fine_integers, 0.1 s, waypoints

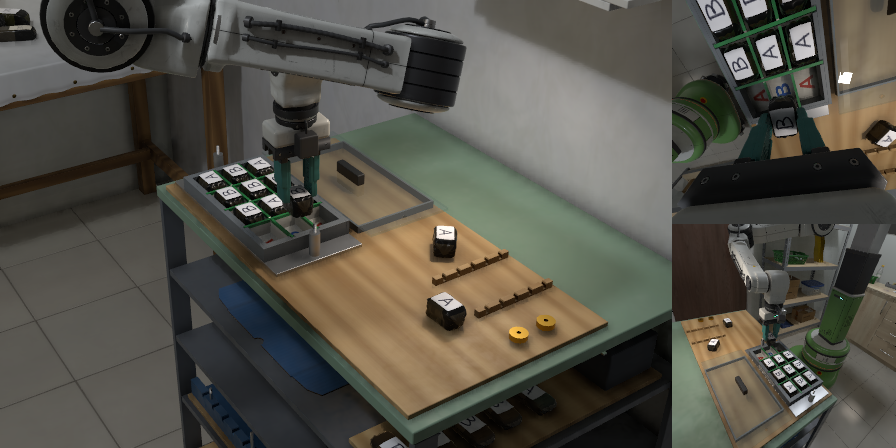R 668 227 113, 0 0 -100, 100 -1 0, 37. Base. Camera 73 -993 871, 41 75 -52, 88 -47 1
66830,22689,11324,22310,22097,-40,3655,0,0,0

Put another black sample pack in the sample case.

66791,24301,8724,21317,23115,29,3443,3,12,-1
